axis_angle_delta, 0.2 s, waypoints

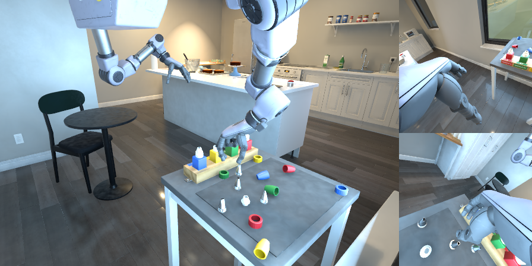R 117 -375 996, 0 2 -100, -24 97 2, 35, tips 15 22 124, 23 72 126, 5 72 125, -11 41 66, -27 37 59. L 460 194 1146, -18 -27 -95, -77 64 -4, 96, tips 15 12 123, 26 -105 124, 5 -106 125, -16 -106 122, -40 -102 103. Base. Camera -470 -720 1347, 72 59 -37, 63 -77 1

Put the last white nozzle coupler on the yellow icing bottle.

right position: -0.7 -3.9 -1.5; rotation: -0.22 -0.08 0.97 2.1; thumb: -0.1 -0.1 -0.1; index: 0.0 0.0 0.0; middle: 0.0 0.0 0.0; ring: 0.0 0.0 -0.1; little: 0.0 0.0 0.0
left position: 0.0 0.0 0.0
base: 0.0 0.0 0.0
